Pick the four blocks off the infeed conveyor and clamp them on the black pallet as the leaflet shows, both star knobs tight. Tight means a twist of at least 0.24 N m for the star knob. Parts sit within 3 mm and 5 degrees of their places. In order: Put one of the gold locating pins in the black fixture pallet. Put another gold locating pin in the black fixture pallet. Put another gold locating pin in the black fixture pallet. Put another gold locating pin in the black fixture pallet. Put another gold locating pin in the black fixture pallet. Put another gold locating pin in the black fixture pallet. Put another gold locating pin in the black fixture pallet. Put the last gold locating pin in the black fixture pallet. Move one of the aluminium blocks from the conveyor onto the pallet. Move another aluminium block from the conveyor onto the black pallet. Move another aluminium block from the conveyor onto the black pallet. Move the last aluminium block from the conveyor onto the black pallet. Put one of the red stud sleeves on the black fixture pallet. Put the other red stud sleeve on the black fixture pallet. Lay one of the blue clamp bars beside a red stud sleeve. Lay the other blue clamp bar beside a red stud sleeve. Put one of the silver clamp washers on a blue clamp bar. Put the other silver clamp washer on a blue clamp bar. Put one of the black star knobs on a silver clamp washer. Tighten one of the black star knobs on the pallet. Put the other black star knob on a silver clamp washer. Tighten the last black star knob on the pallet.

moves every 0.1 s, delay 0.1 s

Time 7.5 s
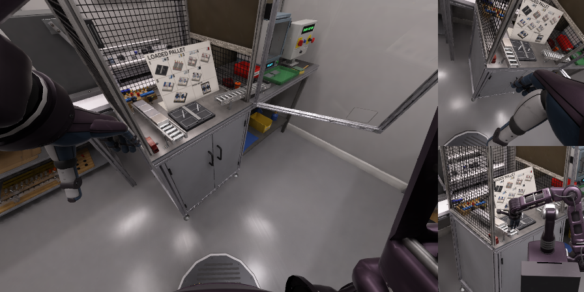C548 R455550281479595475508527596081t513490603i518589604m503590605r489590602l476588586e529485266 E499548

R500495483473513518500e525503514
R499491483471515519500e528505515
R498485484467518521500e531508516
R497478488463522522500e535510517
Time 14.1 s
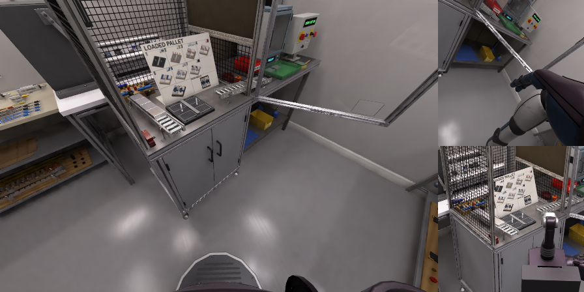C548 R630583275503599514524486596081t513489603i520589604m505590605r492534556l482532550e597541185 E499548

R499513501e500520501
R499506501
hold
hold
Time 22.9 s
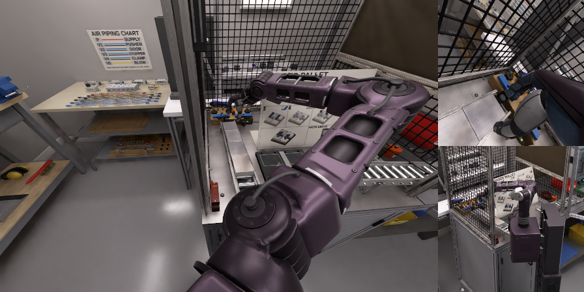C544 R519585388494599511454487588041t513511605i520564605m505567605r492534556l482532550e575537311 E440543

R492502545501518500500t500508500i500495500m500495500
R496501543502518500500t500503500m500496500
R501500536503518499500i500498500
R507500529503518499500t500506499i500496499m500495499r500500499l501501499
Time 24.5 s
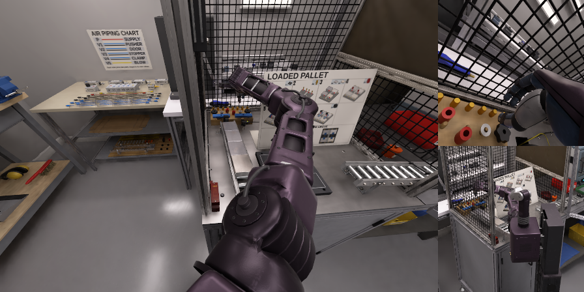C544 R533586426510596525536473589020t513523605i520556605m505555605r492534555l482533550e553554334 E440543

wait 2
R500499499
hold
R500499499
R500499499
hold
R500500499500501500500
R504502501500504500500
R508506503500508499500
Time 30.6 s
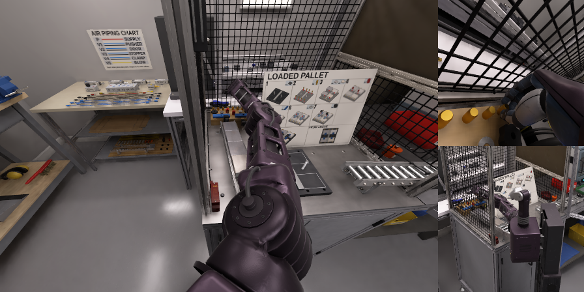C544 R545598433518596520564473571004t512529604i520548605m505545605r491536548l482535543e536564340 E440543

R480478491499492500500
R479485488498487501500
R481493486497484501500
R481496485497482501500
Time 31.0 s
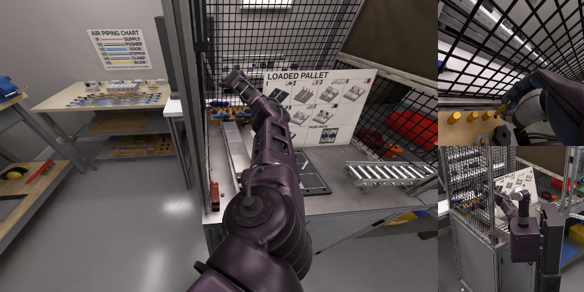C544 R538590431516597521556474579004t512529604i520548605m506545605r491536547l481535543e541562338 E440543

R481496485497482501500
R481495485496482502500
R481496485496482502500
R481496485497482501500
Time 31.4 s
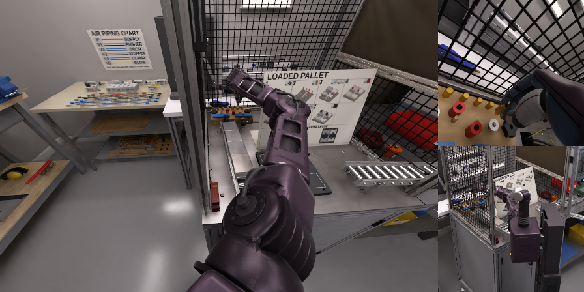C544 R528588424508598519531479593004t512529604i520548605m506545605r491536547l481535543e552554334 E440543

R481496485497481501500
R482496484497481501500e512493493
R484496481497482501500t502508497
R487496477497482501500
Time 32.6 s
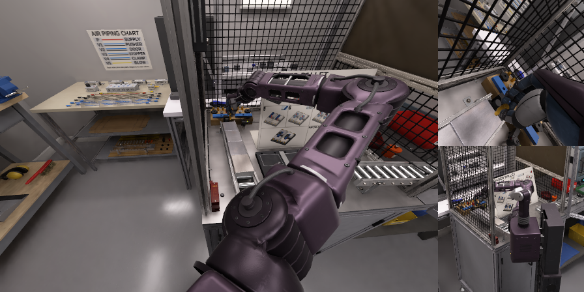C544 R518585388494599513455485588004t513529604i520548605m506544605r491536547l481535543e575536312 E440543

R508500459499482500500
R508500460499482500500
R508499463499483500500
R506499470499486500500
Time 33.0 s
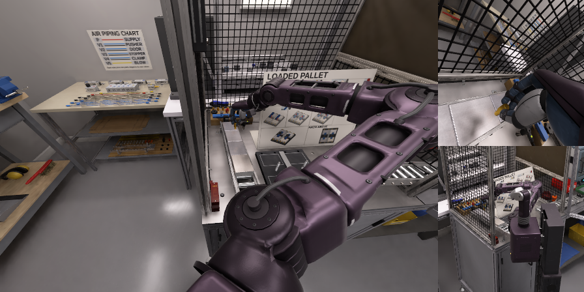C544 R521585370491599511434486573004t513529604i520548605m506544605r491536547l481535543e583536298 E440543

R504500479500490500500
R501500489500495500500
hold
hold
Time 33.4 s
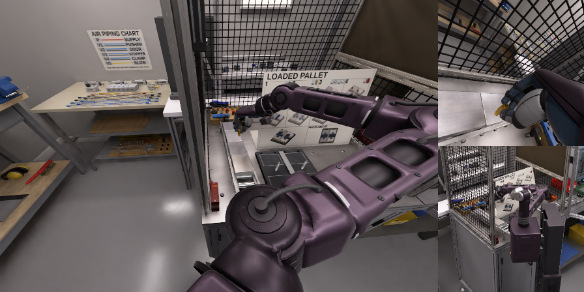C544 R523585361489599509423485562004t513529604i520548605m506544605r491536547l481535543e587540291 E440543

hold
hold
hold
R498500501
hold
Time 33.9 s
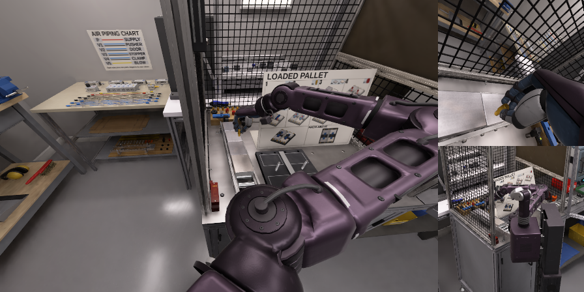C544 R523585361489599509423486562004t513529604i520548605m506544605r491536547l481535543e587540291 E440543

hold
hold
B500501499
B496508492
B490520479
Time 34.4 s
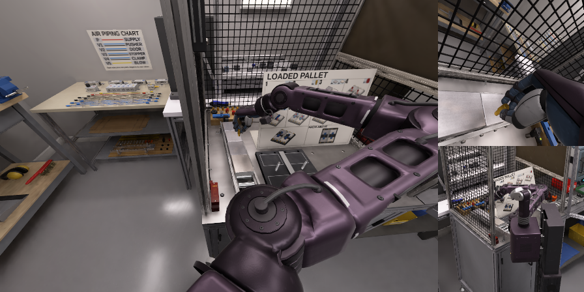C544 R523585361489599509423486563004t513529604i520548605m506544605r491536547l481535543e587540291 E440543

B485534465
B481544455
B478550449
B479549450
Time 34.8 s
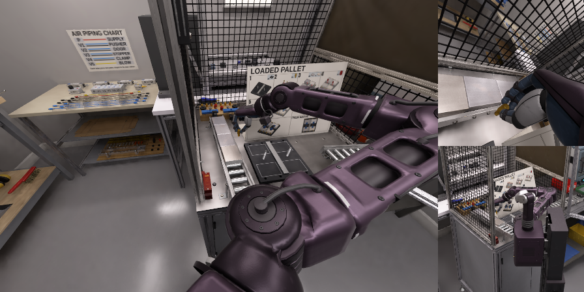C544 R522585360489599509423486562004t513529604i520548605m506544605r491536547l481535543e587540290 E440543

B481544455
B485533465
B490521478
hold
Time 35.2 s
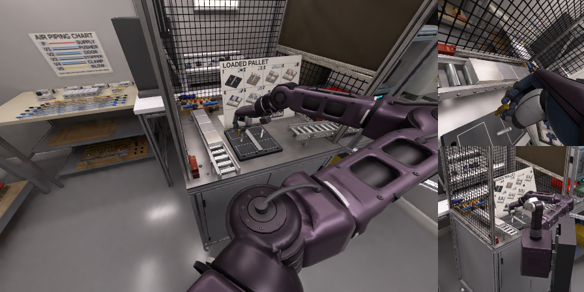C543 R523585362489599509423486562004t513529604i520548605m506544605r491536547l481535543e587540292 E440543

hold
hold
hold
hold
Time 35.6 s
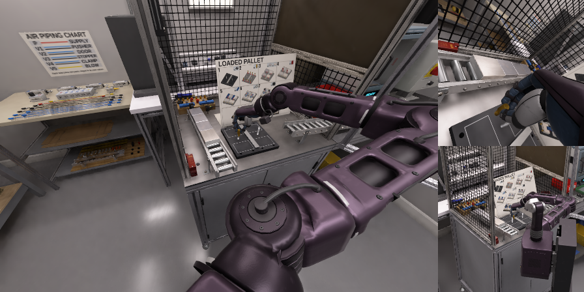C544 R523586361489599509423486563004t513529604i520548605m506544605r491536547l481535543e587540291 E440543

hold
hold
hold
hold
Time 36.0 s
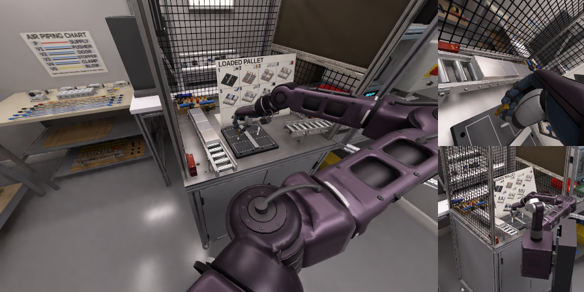C544 R523585361489599509423486563004t513529604i520548605m506544605r491536547l481535543e587540292 E440543

hold
R499500497500496500500
R501502496500492501500
R502503494501488502500
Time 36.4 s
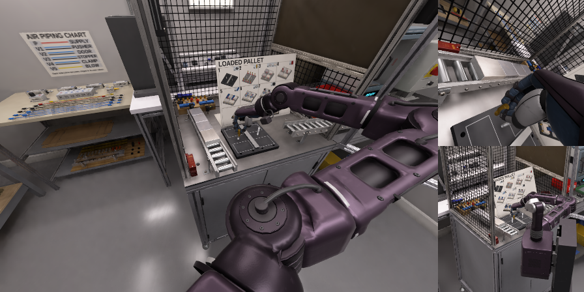C544 R523585361489599509422486561004t513529604i520548605m506544605r491536547l481535543e587541292 E440543

R502503493501485502500
R502503492501484502500
R502503492501484502500
R502503492501484502500
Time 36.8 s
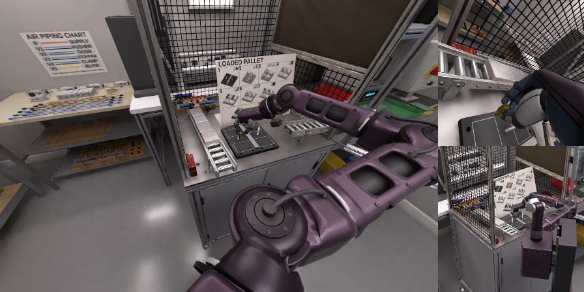C544 R524587357483598507410482540004t513529604i520548605m506544605r491536547l481535543e589552291 E440543

R502504493500484501500
R502510493500485501500
R502516494500487501500
R501520496500492501500
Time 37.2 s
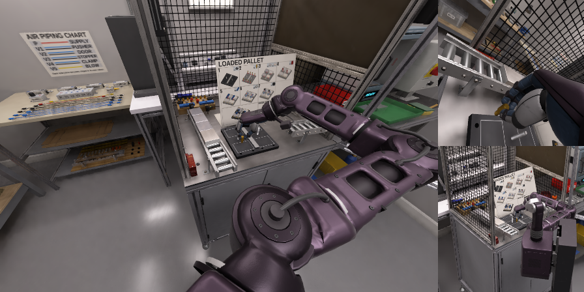C544 R525590354480598504404479521004t513529604i520548605m506544605r491536547l481535543e588557293 E440543

R499523498
R499522499500499500500
R499518500
R499510500
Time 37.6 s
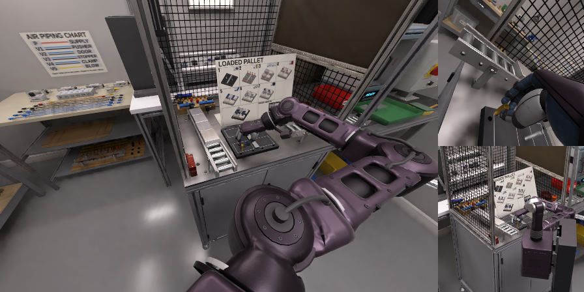C544 R526599353478598503403478513004t513529604i520548605m506544605r491536547l481535543e588561293 E440543

hold
hold
hold
R498500500501500499500
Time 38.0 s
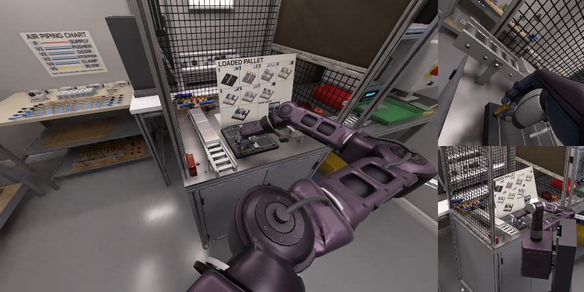C544 R526602353478598503403478513004t513529604i520548605m506544605r491536547l481535543e588562293 E440543

R498500500502500498500
R498500500
R499501499
hold
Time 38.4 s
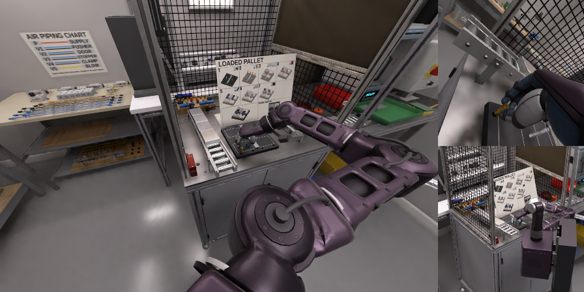C544 R526602354480598504403479513004t513529604i520548605m506544605r491536547l481535543e588562293 E440543

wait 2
R498500500
hold
R498501500
R498502500
R498502500
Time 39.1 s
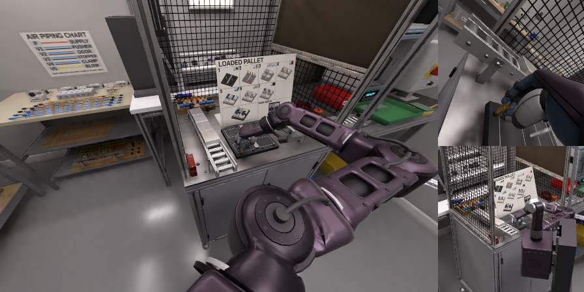C544 R526603354480598504403479513004t513529604i520548605m506544605r491536547l481535543e588562293 E440543

R499502499
R499502499
R499503500
R499503500
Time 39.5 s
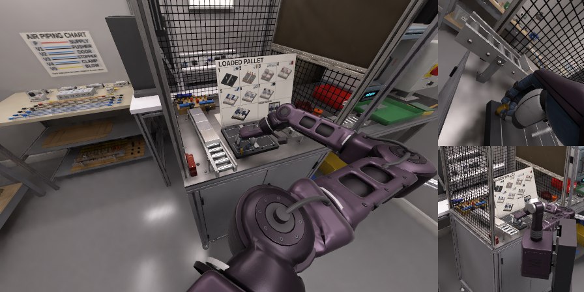C544 R526604354480598504403479513004t513529604i520548605m506544605r491536547l481535543e588562293 E440543

R499504500
R498504499
R498503499
R499502500
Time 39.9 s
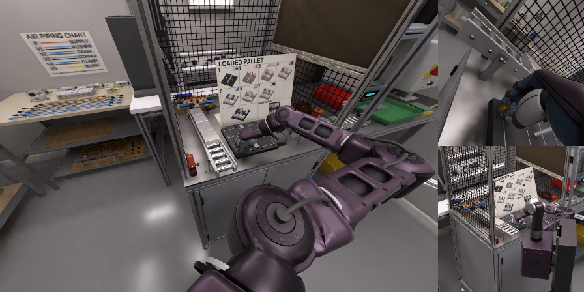C544 R525605354480598504403479513004t513529604i520548605m506544605r491536547l481535543e588563293 E440543

R499501500
hold
hold
Rt501504499i499497499m500499499
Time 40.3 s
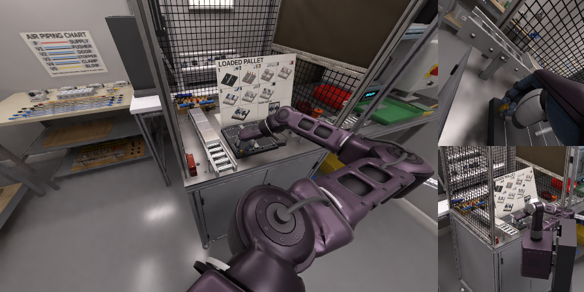C544 R526606354480598504403479513004t513529604i520548605m506544605r491536547l481535543e588563293 E440543

Rt501500500i500499500m500499500
Rt500498500i500502500m500502500
Rt500496500i500504500m500505500
Rt499494500i500508500m500512500r500500501l500500501
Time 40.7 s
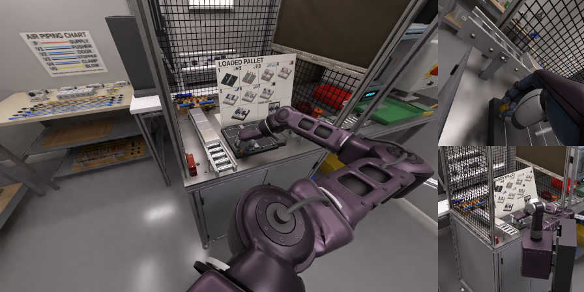C544 R526606354480598504403479513007t513527604i521549606m506545605r491536547l481535543e588563293 E440543

Rr500499504l501497503
Rt500499501i500504500r500499503l500499503
Rm500502500r500499505l501499504
Rt500501500
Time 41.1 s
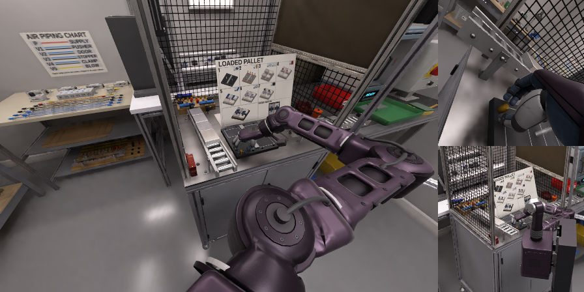C544 R526606354480598504403479513021t513522605i521556606m506556605r491535551l482534546e588563293 E440543

Rr500499504l501499503
R499499499
R499498499
R498492499l500500501
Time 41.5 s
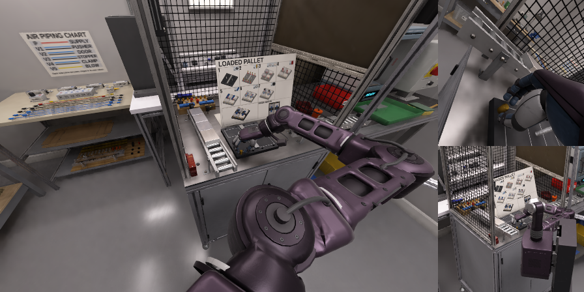C544 R526606354480598504403479513020t513523604i520556606m506556605r491534555l482533549e588563293 E440543

R498481500
R493471502500502499500
R484466505500505499500
R474471511500508498500
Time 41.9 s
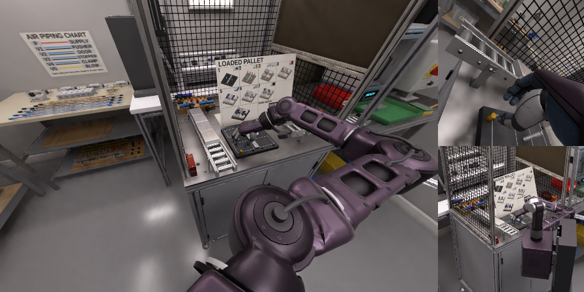C544 R523595355481598505403480516020t513523604i520556606m506556605r491534555l482533550e587558295 E440543

R464480518499512498500
R459487521498514498500
R458489521498515498500
R464491518499513498500
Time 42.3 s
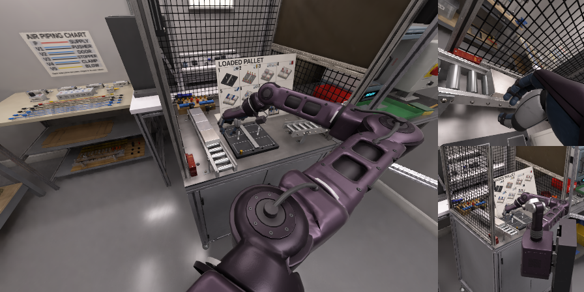C544 R507587364486599505408485535020t513523604i520556606m506556605r491534555l482533550e581549307 E440543

R473493513500509498500
R483495508501506499500
R493498503501503500500
hold
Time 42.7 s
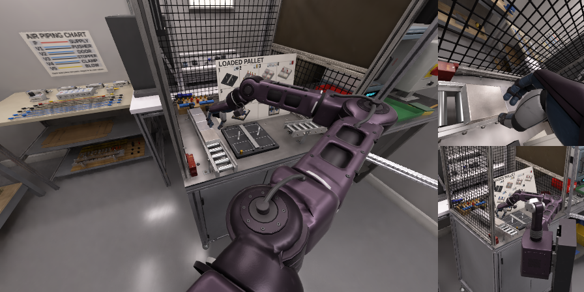C544 R500585368488599506411486544020t513523604i520556606m506556605r491534555l482533550e576547313 E440543

hold
hold
hold
B501499500
B507494501
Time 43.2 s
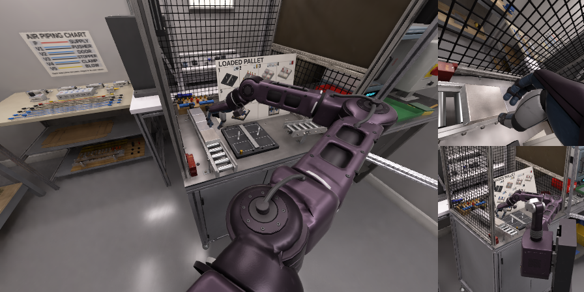C544 R500585368488599507411486544020t513523604i520556606m506556605r491534555l482533550e576547313 E440543

B517484503
B528474505
B536467507
B539464508
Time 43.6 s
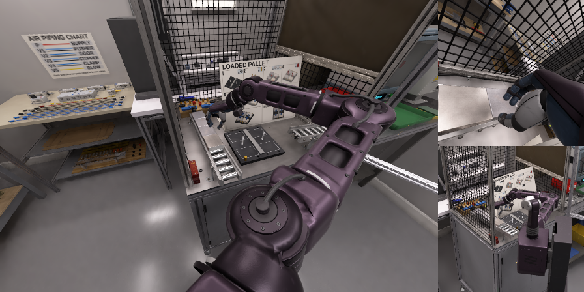C543 R499585369488599507411486544020t513523604i520556606m506556605r491534555l482533550e577547312 E440543

B538465508
R500497496 B533469506
B524478504
B513489503
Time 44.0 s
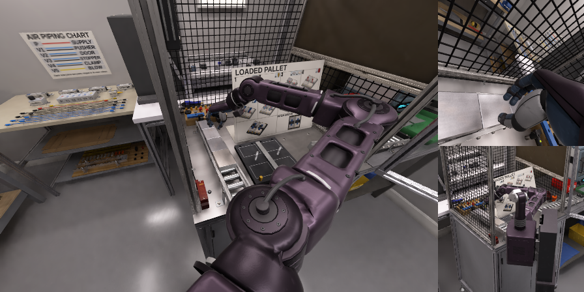C544 R500586368488599506411486544020t513523604i520556606m506556605r491534555l482533550e577547311 E440543

hold
hold
hold
hold
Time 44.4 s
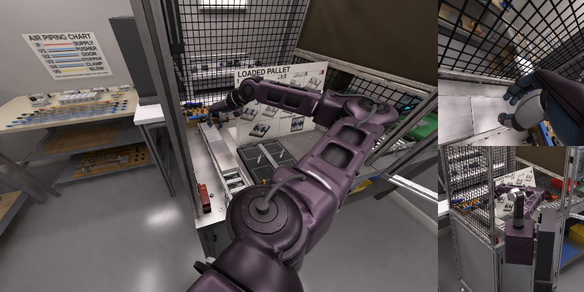C543 R500585368488599507411486544020t513523604i520556606m506556605r491534555l482533550e576547314 E440543

hold
hold
hold
hold
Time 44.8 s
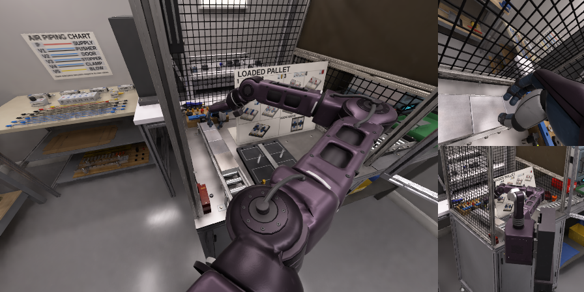C544 R500585368488599507411486544020t513523604i520556606m506556605r491534555l482533550e576547313 E440543

hold
R498500501500501500500
R495500507500504500500
R492500514500509500500
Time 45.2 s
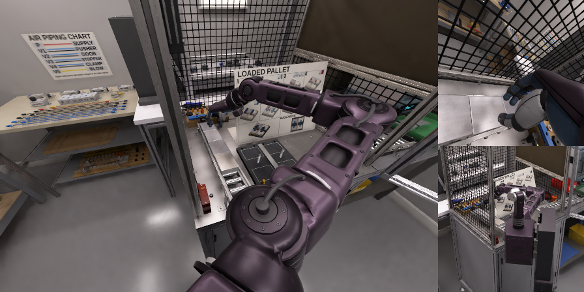C544 R499585369488599507412486545020t513523604i520556606m506556605r491534555l482533550e576547313 E440543

R489499522500513500500
R487499526500516500500
R486500529500518500500
R486500529501518500500
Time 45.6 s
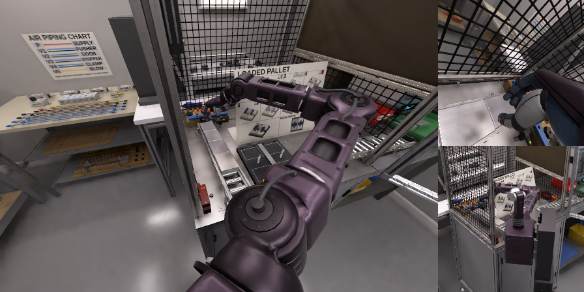C544 R495585379489599508423486562020t513523604i520556606m506556605r491534555l482533550e571546319 E440543

R485500531501518500500
R485500534501518500500
R485500537501518500500
R485500539501518500500
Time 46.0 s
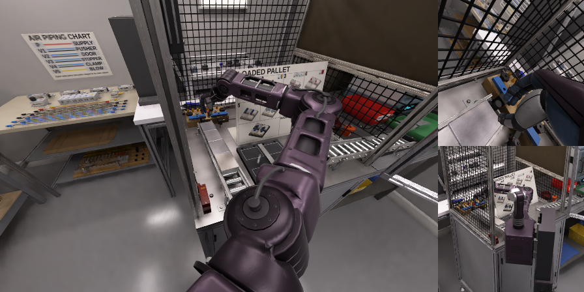C544 R490586394492599511442486581020t513523604i520556606m506556605r491534555l482533550e561550328 E440543

R488501539501518500500
R491502538502518500500
R496503533502518499500
R502503529503518499500
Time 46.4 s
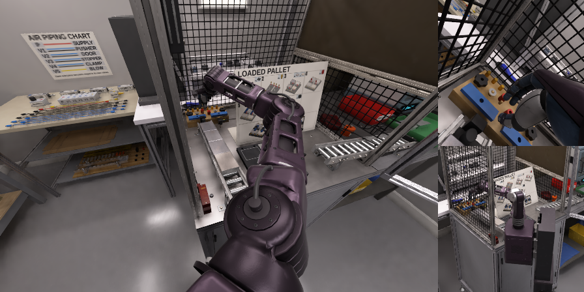C544 R486587411495599513466486593020t513523604i520556606m506556605r491534555l482533550e547557337 E440543

R507504525504518500500
R511505521504517500500
R514506519505517499500
R516506517505517499500
